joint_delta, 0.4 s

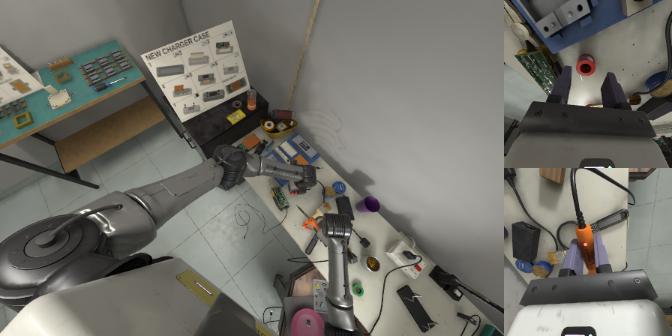R joints 5 18 -26 108 6 -114 -43, 371 -230 125, -7 -27 -96, -93 35 -3, 20. L joints 54 0 -94 54 62 -67 -84, 509 -37 64, 0 0 -100, 58 -82 0, 50. Torso joints 492. Base. Head 32 68. Camera 208 30 866, 32 20 -93, 53 -85 0

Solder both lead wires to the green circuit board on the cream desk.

R528546472494520493414480 L493496495490498509476500 B500500500 E499500
